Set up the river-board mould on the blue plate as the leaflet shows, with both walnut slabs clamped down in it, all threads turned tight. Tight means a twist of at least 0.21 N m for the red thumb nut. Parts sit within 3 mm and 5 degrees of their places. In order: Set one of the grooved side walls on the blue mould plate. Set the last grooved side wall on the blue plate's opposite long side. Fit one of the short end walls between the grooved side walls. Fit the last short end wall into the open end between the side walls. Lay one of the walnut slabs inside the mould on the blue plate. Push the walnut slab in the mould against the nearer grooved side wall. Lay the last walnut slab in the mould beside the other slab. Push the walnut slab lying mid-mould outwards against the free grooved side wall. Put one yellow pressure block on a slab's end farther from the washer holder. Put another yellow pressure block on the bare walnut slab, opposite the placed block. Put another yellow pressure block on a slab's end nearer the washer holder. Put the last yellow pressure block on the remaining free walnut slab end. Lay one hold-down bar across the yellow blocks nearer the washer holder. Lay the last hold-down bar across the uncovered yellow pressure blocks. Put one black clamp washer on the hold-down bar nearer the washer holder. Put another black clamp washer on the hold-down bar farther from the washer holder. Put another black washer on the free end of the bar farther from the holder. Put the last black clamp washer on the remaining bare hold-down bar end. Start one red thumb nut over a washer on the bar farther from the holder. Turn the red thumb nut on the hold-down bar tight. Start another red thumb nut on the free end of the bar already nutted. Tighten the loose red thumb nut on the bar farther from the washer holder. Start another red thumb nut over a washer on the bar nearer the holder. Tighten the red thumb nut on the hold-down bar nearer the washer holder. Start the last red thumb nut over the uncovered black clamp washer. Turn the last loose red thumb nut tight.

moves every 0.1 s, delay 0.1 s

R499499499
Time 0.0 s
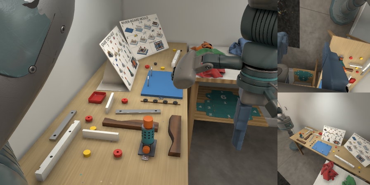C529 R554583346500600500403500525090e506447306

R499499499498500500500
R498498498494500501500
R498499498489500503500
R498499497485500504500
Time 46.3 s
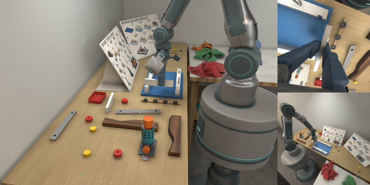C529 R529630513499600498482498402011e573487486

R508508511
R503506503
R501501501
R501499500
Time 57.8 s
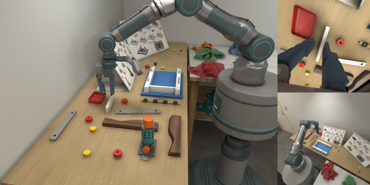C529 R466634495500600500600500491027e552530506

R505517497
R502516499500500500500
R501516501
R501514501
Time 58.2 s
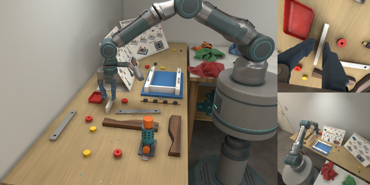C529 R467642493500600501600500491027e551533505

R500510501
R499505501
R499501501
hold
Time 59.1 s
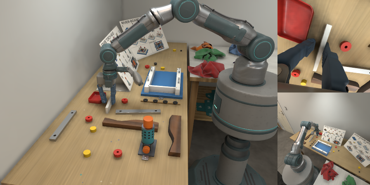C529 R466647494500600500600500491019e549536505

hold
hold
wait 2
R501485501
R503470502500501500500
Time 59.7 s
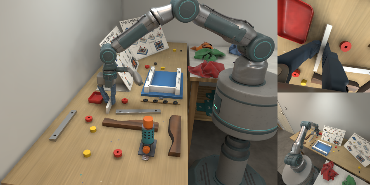C529 R467647494500600500600500491011e549536505

R508461508500505500500
R515463516500509500500
R524472526500514500500
R531481534500518500500
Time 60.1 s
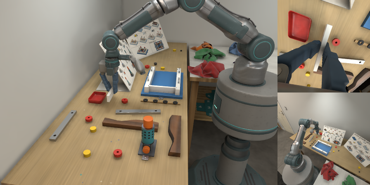C529 R471632498500600500598500481011e554526507

R535485539500520500500
R537486540500521499500
R538487540500522499500
R537488541500522499500
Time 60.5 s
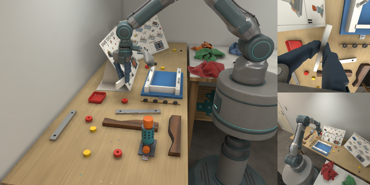C529 R486626515500600500588500452011e565512515

R537490541500522499500
R538492540500522499500
R538493540500522500500
R537493540501523500500
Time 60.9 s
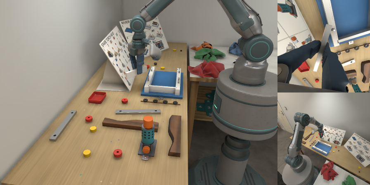C529 R502622533500600499566499425011e576502523

R537495540501523499500
R537497540500522499500
R538498541500522499500
R538499541501522499500
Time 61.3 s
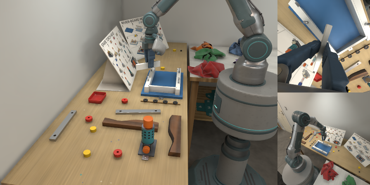C529 R518621551501600499537499407011e586496530

R538500540501522500500
R537502539501522500500
R536503539500522500500
R534505537500520499500
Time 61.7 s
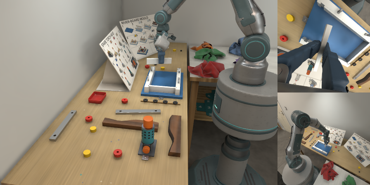C529 R534622568500600499503499400011e595493537

R527511529501515499500
R518517518501510499500
R509520508501505500500
R504520502501502500500
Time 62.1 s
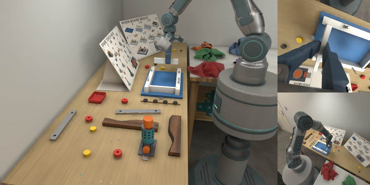C529 R544628580501600498482498402011e597493544

R502512500
R501504499
hold
hold
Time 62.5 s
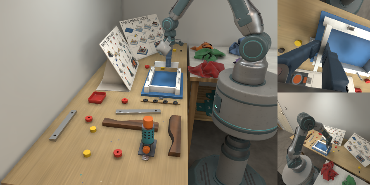C529 R545633580501600499482499402011e595496547

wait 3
R500498498
hold
R500499498
hold
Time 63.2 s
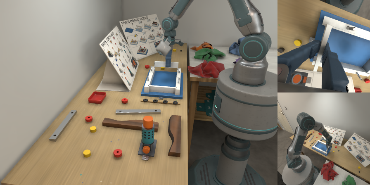C529 R545633580501600499482499402011e595496547

hold
R501498499
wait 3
R501498498499500497500
R501497497499500494500
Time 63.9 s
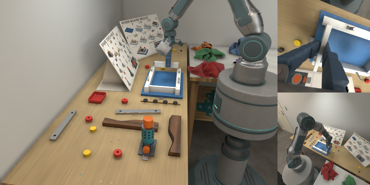C529 R545633580501600499482499402011e594496547

R500502498499500495500
R500506499
R500505499
R499501499
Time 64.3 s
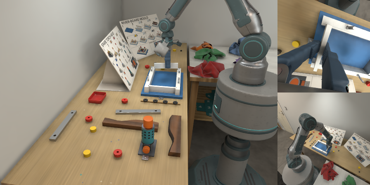C529 R544635579507600497482499402011e591498548

R499502499501500504500
R500504499502500507500
R502503499
R502500499500500502500
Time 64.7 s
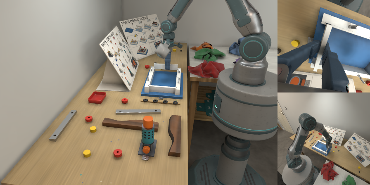C529 R544637579501600499482499402011e592497548

hold
R500498499
R500500499
R502509499
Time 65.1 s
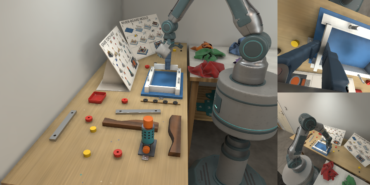C529 R544637579500600498482499402011e592497548

R503517499
R502515499
R501508498
hold
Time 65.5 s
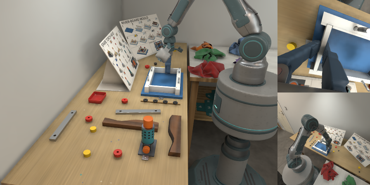C529 R544643579500600498482499402011e589500550

hold
hold
R501499499500500500510
hold
hold
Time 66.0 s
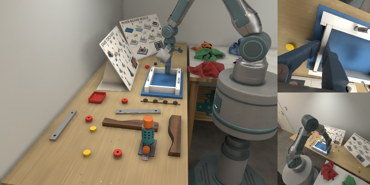C529 R544643579500600499482499402011e589500551

hold
hold
hold
R500490498
R500480496500499500503
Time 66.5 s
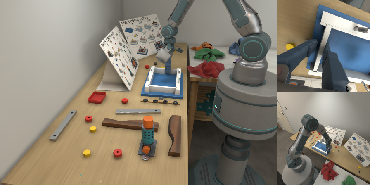C529 R544643579500600498482499402021e589500551

R498472491500495500500
R495469484500490500509
R490475473500481500500
R486485462500473500507
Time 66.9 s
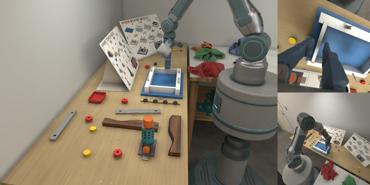C529 R543633575500600499489499401030e594495545

R483491456499468500500
R482493454499466500506
R483493453499466499500
R483494452498466499505
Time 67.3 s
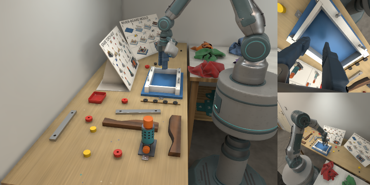C529 R536628558501600499535499406043e593493535

R482495453498466500500
R482496453498466500504
R482496453499466499500
R482497453499466499504
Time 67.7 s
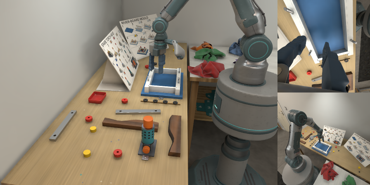C529 R528626537503600499577497437052e590493526

R482498453499466500500
R482499454499466500504
R482500454499465499500
R482502454499465499500
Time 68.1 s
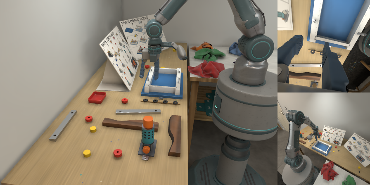C529 R520626516504600501599496484060e585495516

R483502454499466499500
R483502454499467499504
R482503454499466500500
R482505455500466500500
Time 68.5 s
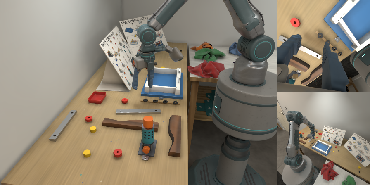C529 R512627496506600503593493536064e579501506

R482505455500466500500
R482506455500466500500
R482506455500466500500
R483507457500467500503
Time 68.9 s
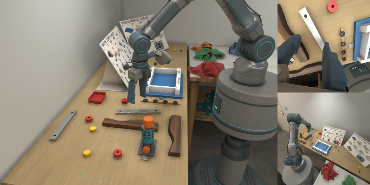C529 R503630476505600506562492578064e572508495

R485508463499472500500
R489509471499479500500
R494512483499487501500
R498514494500494501500
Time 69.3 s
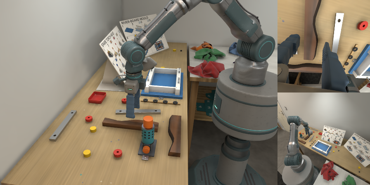C529 R496634459503600508524492597067e567517485

R500509500
R501503501
hold
hold
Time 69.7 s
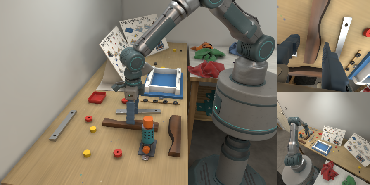C529 R496638457502600508518491598067e566519484

hold
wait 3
R501498502
hold
hold
